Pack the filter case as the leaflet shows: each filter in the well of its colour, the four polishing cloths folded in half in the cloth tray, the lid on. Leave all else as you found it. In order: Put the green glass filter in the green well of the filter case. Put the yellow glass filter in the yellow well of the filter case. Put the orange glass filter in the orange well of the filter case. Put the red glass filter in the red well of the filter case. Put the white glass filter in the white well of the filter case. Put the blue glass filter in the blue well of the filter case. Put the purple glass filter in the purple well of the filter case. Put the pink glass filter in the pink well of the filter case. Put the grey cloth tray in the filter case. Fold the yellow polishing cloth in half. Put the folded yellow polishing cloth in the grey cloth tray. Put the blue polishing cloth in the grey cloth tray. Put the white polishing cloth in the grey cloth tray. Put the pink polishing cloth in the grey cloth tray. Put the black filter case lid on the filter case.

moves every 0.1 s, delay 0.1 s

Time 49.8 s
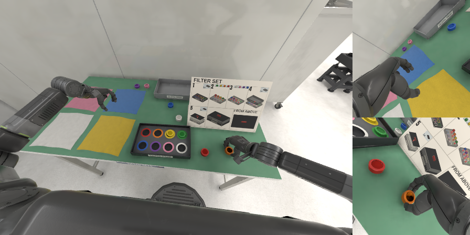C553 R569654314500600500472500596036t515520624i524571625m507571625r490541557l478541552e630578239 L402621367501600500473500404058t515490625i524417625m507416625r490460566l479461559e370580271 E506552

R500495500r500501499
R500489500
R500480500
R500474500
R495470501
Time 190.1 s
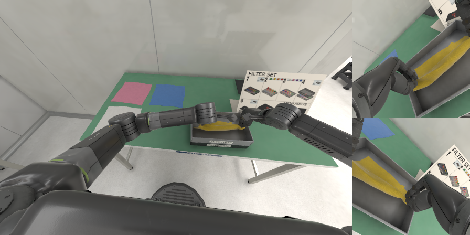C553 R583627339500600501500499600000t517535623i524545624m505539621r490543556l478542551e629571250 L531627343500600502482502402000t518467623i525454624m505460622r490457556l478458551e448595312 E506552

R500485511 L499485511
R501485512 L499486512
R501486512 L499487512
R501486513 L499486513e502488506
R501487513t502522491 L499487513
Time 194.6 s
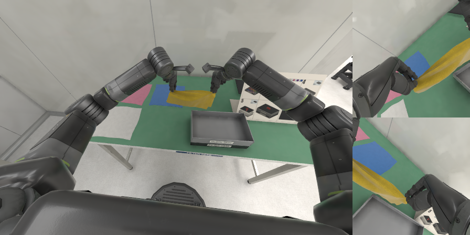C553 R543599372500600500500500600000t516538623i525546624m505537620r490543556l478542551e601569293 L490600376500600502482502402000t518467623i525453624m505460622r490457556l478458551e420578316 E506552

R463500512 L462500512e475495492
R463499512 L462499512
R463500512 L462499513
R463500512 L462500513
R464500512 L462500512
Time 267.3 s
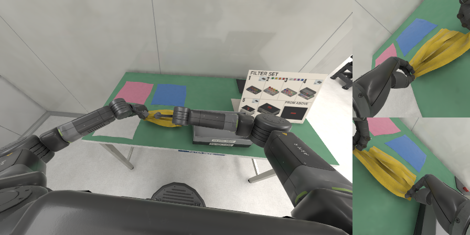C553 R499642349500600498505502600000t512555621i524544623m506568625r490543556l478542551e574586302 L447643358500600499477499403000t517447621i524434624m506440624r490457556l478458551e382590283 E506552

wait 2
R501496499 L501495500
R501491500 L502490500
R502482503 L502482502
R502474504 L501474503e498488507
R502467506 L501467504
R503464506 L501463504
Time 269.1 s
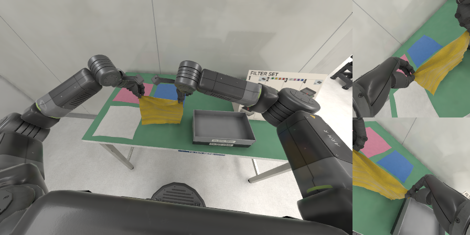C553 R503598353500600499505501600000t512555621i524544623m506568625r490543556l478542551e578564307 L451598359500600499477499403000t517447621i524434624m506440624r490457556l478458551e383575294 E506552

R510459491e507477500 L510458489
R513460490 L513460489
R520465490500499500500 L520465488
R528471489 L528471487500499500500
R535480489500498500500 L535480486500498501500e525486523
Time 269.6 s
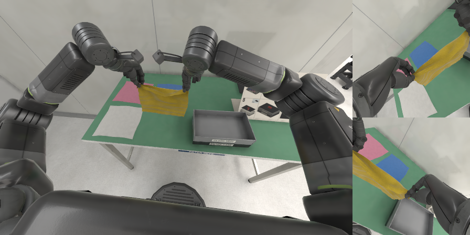C553 R509579348500600499505501600000t512555621i524544623m506568625r490543556l478542551e582553307 L457579354500600499477499403000t517447621i524434624m506440624r490457556l478458551e389568301 E506552

R540488489500497500500 L540488487500497501500e525481522
R541495489500497500500 L542493487500497500500e524477520
R541498489500497500500 L541497487500497500500e524474518
R537498490 L537497488500497500500e521473515
R533497491500498499500 L533497490e522477513
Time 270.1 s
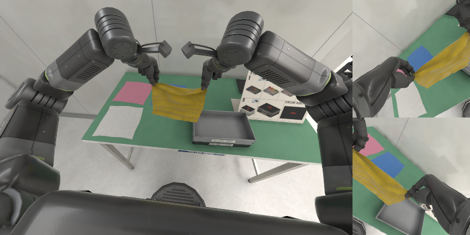C553 R527573344499600499501501600000t512555621i524544623m506568625r490543556l478542551e598553298 L475573348499600499482499402000t517447621i524434624m506440624r490457556l478458551e400558312 E506552

R524498494 L524498492e518484509
R516498496500499500500 L516499494499499499500e510487505
R507499497 L507499497e504493502
R502499498
hold
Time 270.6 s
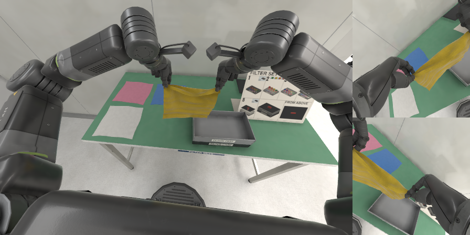C553 R539573341500600499498501600000t512555621i524544623m506568625r490543556l478542551e608554291 L486573345500600498484498401000t517447621i524434624m506440624r490457556l478458551e407550316 E506552

hold
hold
hold
hold
hold
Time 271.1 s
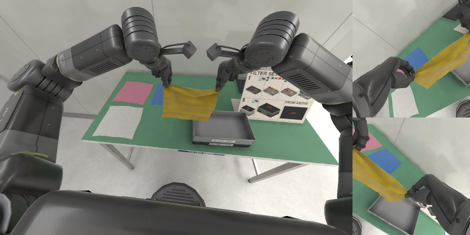C553 R539573341500600499498501600000t512555621i524544623m506568625r490543556l478542551e608554291 L486573345500600498484498401000t517447621i524434624m506440624r490457556l478458551e408550316 E506552

hold
hold
hold
hold
B500498500
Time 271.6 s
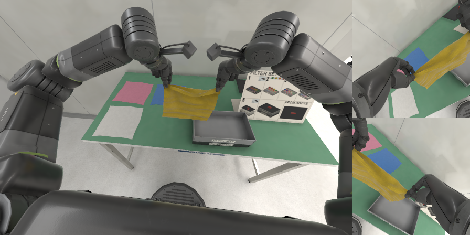C553 R539573341500600499498501600000t512555621i524544623m506568625r490543556l478542551e608554291 L486573345500600498484498401000t517447621i524434624m506440624r490457556l478458551e408550316 E506552

B500490500
B500478500
R503499498 L504499498501500501500 B500464500
B500453499
B500446499
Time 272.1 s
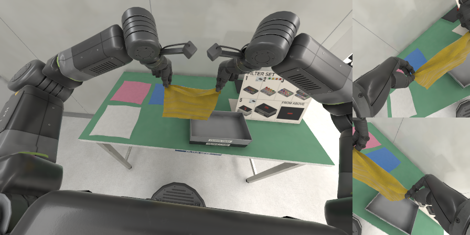C553 R540573341501600499498501600000t512555621i524544623m506568625r490543556l478542551e611554290 L487573345501600499484499401000t517447621i524434624m506440624r490457556l478458551e411550316 E506552

B500442499
B500442500
B500446500
B500453500
B500464499
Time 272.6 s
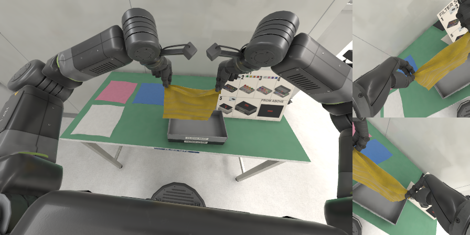C553 R538573341499600499498501600000t512555621i524544623m506568625r490543556l478542551e609554291 L486573345499600499484499401000t517447621i524434624m506440624r490457556l478458551e409550316 E506552

B500476499
B500489500
hold
hold
hold
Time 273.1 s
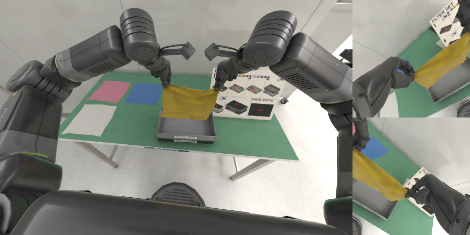C553 R537573341500600499498501600000t512555621i524544623m506568625r490543556l478542551e605554292 L485573345499600499484499401000t517447621i524434624m506440624r490457556l478458551e405550316 E506552

hold
hold
hold
R500499499
hold
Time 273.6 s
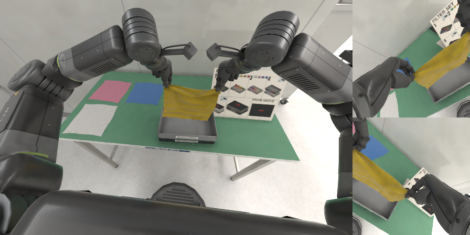C553 R538573341500600499498501600000t512555621i524544623m506568625r490543556l478542551e607554291 L486573345499600499484499401000t517447621i524434624m506440624r490457556l478458551e407550316 E506552

hold
hold
hold
hold
hold
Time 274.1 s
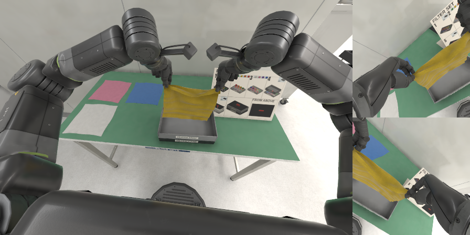C553 R538573341500600499498501600000t512555621i524544623m506568625r490543556l478542551e608554291 L486573345499600499484499401000t517447621i524434624m506440624r490457556l478458551e408550316 E506552

hold
R499501496 L499503497
R499504493 L498508494
R499509490 L498514490
R499511488 L497518488
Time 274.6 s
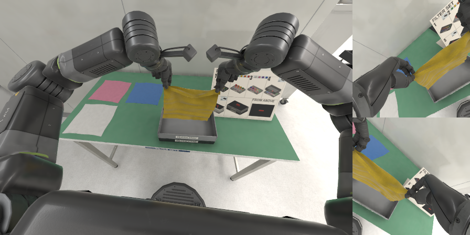C553 R538574340500600499498501600000t512555621i524544623m506568625r490543556l478542551e608554290 L486575344499600499484499401000t517447621i524434624m506440624r490457556l478458551e407551316 E506552

R499512486 L497520488
R499513486 L496521488
R499513486 L496520488
R499513487 L497521487
R499513487 L497520488
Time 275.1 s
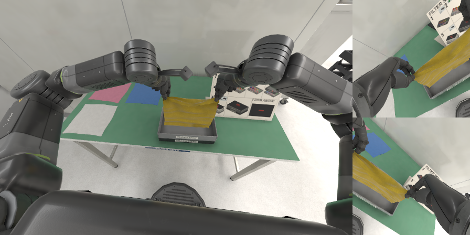C553 R538580334500600499498501600000t512555621i524544623m506568625r490543556l478542551e610558288 L485585339500600499484499401000t517447621i524434624m506440624r490457556l478458551e404557314 E506552

R499514488 L497520489
R499514491 L497519493
R499514496 L499518496
R499514501499499500500 L500516501
R500514505 L500515505
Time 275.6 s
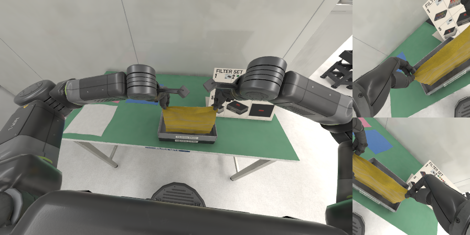C553 R538588330500600499499501600000t512555621i524544623m506568625r490543556l478542551e612562286 L483595335499600499484499401000t517447621i524434624m506440624r490457556l478458551e402563313 E506552

R501513510 L500514510e498504498
R501513514 L500512515
R501512517501500500500 L501512517
R501513518 L501513517
R501515517 L501515517
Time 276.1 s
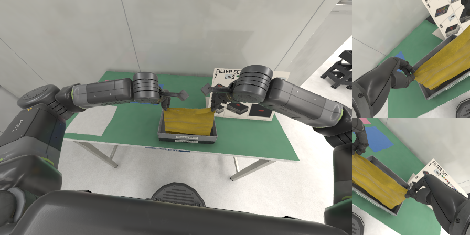C553 R538595336500600498498502600000t512555621i524544623m506568625r490543556l478542551e611566286 L484602341499600499484499401000t517447621i524434624m506440624r490457556l478458551e402566312 E506552

R501517517 L501516518
R501517518 L501518518
R501518518 L501518518
R501518518e497505502 L501518518
R501518518 L501518518500499499500
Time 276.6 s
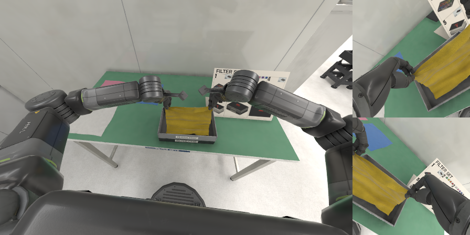C553 R539603344500600499498501600000t512555621i524544623m506568625r490543556l478542551e609570286 L484610349499600499484499401000t517447621i524434624m506440624r490457556l478458551e403570312 E506552

R501517518 L501517517
R501518518 L501517518
R501518517 L501518518
R501517518 L501518518e506504502
R501518517 L501518517
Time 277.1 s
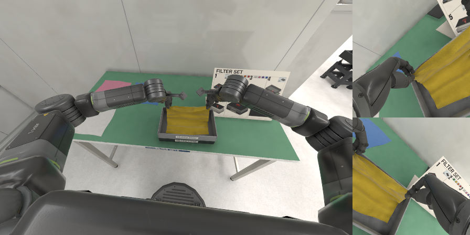C553 R539613355500600499498501600000t512555621i524544623m506568625r490543556l478542551e607573288 L485620360500600498485498401000t517447621i524434624m506440624r490457556l478458551e405574312 E506552

R501517517 L501516517
R501513514 L501514513
R501509510 L500509509
L500504504
R499501500
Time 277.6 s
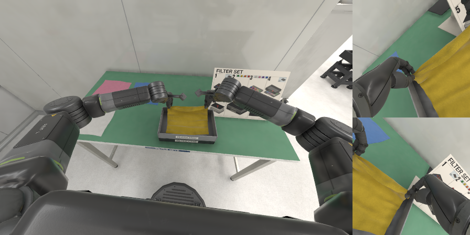C553 R540621362500600499498501600000t512555621i524544623m506568625r490543556l478542551e603576289 L486628367500600498485498401000t517447621i524434624m506440624r490457556l478458551e408576312 E506552

hold
hold
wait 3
L499499499
R500500496 L499500497
R500503492 L499501494
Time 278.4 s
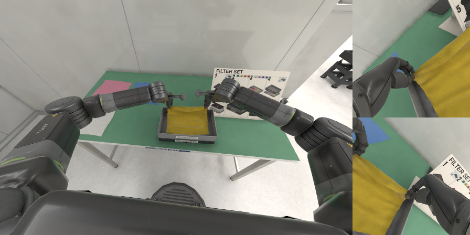C553 R540622363500600499498501600000t512555621i524544623m506568625r490543556l478542551e603577289 L486629368500600499485499401000t517447621i524434624m506440624r490457556l478458551e408577312 E506552

R500507487 L500503490
R499509484 L500505488
R499510482 L499506486
R499510482 L499505486
R499509482e505502494 L499505486500501501500
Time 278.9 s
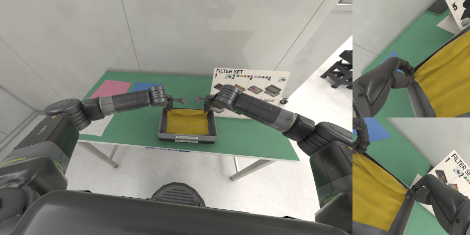C553 R540625357500600499498501600000t512555621i524544623m506568625r490543556l478542551e605579287 L485631363500600499485499401000t517447621i524434624m506440624r490457556l478458551e407578311 E506552

R499510482 L499505486
R499508482 L499505485
R499509481499500500500 L499504485
R499508482 L499503485
R499509481 L499503484
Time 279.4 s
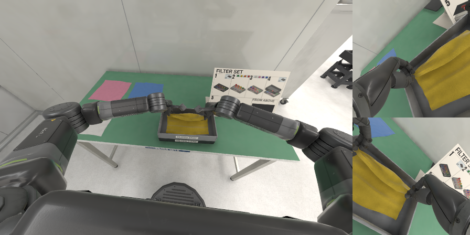C553 R539630349500600499498501600000t512555621i524544623m506568625r490543556l478542551e608581283 L485634357499600499484499401000t517447621i524434624m506440624r490457556l478458551e405580309 E506552

R498507481 L499504484e496501497
R499507481 L499504484e496501497
R499507482 L499503484e496502497
R499508482 L499503484e496504496
R498506484 L499502487e497503497
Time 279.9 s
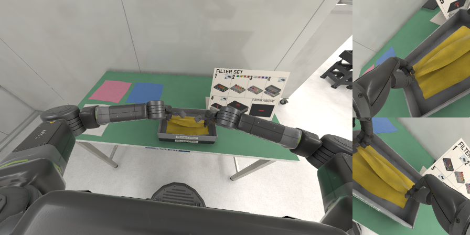C553 R539635340500600499498501600000t512555621i524544623m506568625r490543556l478542551e610584279 L485636349499600499484499401000t517447621i524434624m506440624r490457556l478458551e403582308 E506552

R499504488 L499501491e498502498
L499501495e498501499
R500500498
hold
hold
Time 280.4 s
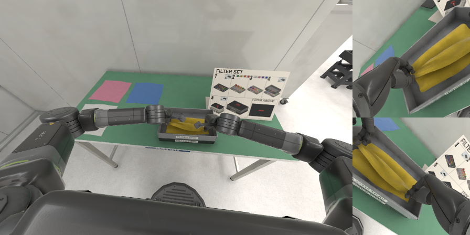C553 R538637335500600498498502600000t512555621i524544623m506568625r490543556l478542551e611585277 L484637346499600499484499401000t517447621i524434624m506440624r490457556l478458551e402583307 E506552

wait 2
R500499499499500500500 L500499498
R500500499498500500500 L500501498
R500501500497500499500 L500502498
R499502500496500499500 L499503498
R499502500495500500500 L499502498
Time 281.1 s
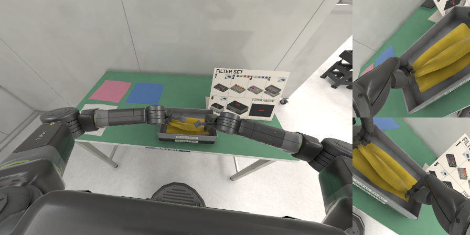C553 R539637335500600496498504600000t512555621i524544623m506568625r490543556l478542551e611585278 L484638345499600499484498401000t517447621i524434624m506440624r490457556l478458551e403583307 E506552

R500502500495501500500 L499502498
R500501500496500500500 L500502498
R500501500496500500500 L500503497
R500502500496500500500 L500503498
R500502500495500500500 L500502498
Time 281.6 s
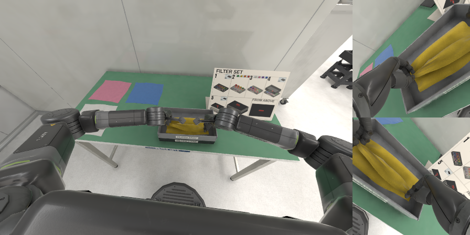C553 R538639335500599488498512599000t512555621i524544623m506568625r490543556l478542551e609585280 L484639345499600499484499401000t517447621i524434624m506440624r490457556l478458551e403584306 E506552

R500502500495500500500 L500502498
R500501501496500500500 L500503498
R500503501497500500500 L500504499
R500504501 L500505499
R500505501 L500506499
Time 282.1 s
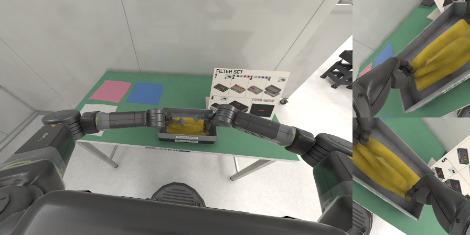C553 R539640336500598480498520598000t512556621i524544623m506568625r490543556l478542551e608585281 L484641344499600499484499401000t517447621i524434624m506440624r490457556l478458551e403585306 E506552

R500504501 L500506499
R500502501
hold
L499500499
hold
R500499499
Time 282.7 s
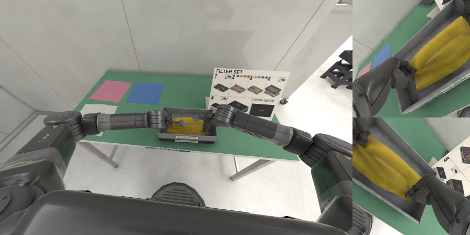C553 R539642337500598480498520598000t512556621i524544623m506568625r490543556l478542551e607585281 L484644345499600499484499401000t517447621i524434624m506440624r490457556l478458551e403586306 E506552

Rt506515492i496493497m500490496r500500501l501500501 Lt501487492i499507498m500508496l500501501
R500499500t504494500i499508501m500498498r500498503l501500503 Lt499506500i499500500m500498499r500502503l501502502
R500498501t503472503i500525502m501506500r500498505l501498506 Lt498528503i500492501m500487501r500502507l501501504
R500498502t502462504i502531503m501509501r500498508l501498507 Lt498534504i500489501m500484502r500502508l501502505
R500497501t503467503i501521502 Lt498530503m500486502
R500498501t501484500i499512500r500500504l500499503 Lt499514500i500494500m500494500r500501503l500500502
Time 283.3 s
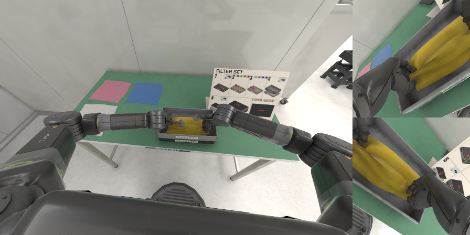C553 R539642337500598480498520598021t514533624i525565626m506573625r490540562l479540557e607585282 L484644344499600499484498401027t516470624i524428625m506429625r490459563l479460555e403586305 E506552

R500498501i498505499 Lr500500502l500500502
R500498502 L500499499
Ll500500502
R500498501 L500499498i500500501
R500498501
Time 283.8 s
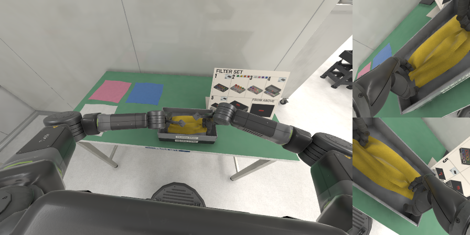C553 R539642338500598480498520598045t515517624i524576625m507577625r490540566l478539560e607585282 L484644344499600499484499401046t515484624i524422625m506423625r490460566l478461559e403586305 E506552

R500498502
R499498501
R499498501 Li500501500
R500498501
R500498502
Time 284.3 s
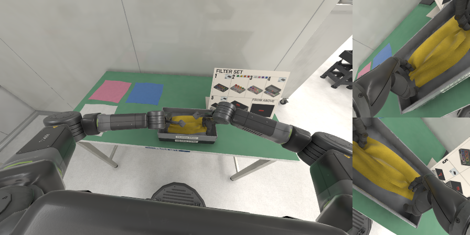C553 R539641339500598480498520598045t515517624i524576625m507577625r490540566l478539560e606585283 L484644344499600499484499401046t515484624i524422626m506423625r490460566l478460559e403586305 E506552

R500498501 L500499498t500499500i501501499
R500497501 Li501502499
R500496501 L499498498
R500495501 L499495499
R500494500 L500492500i499500500
